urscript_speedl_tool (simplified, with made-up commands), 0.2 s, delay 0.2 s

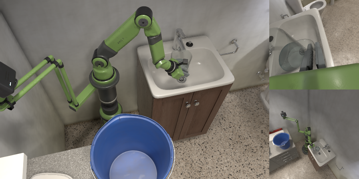R 287 982 839, 74 64 20, 23 4 -97, 9. Camera 1906, -1 80 60, 100 1 0

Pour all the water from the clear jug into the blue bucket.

speedl(in_tool([0.005, 0.155, -0.179, -0.48, 0.02, 0.40]), a=5)
rq_move(255)
